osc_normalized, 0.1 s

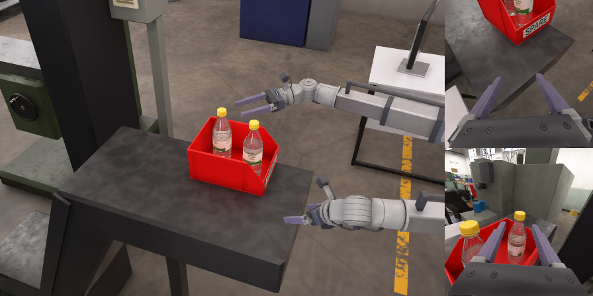R 678 -731 211, 98 -13 -15, -13 -99 0, 58. L 671 -354 78, 11 -70 -71, -99 -16 0, 76. Camera 1179 263 936, -31 -72 -63, -92 40 0

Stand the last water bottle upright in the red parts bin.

[-0.133, 0.017, -0.041, -0.003, 0.044, -0.002, -0.44, 0.000, 0.000, 0.000, 0.000, 0.000, 0.000, -0.89]
